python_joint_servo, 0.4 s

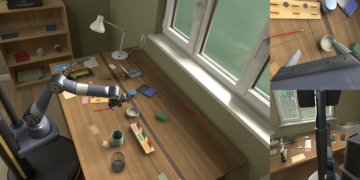R joints 40 41 51 25 79 63, 568 -302 869, 37 23 -90, 91 -30 30, 110. Torso joints 266. Base. Camera -30 -1145 1929, 49 57 -66, 79 -62 5
arm.servo_j([0.694, 0.717, 0.898, 0.433, 1.386, 1.094])
arm.gripper.move(0.110)
torso.move(0.266)
base.move(0.000, 0.000, 0.000)

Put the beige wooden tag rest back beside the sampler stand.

arm.servo_j([0.595, 0.707, 0.950, 0.352, 1.394, 0.901])
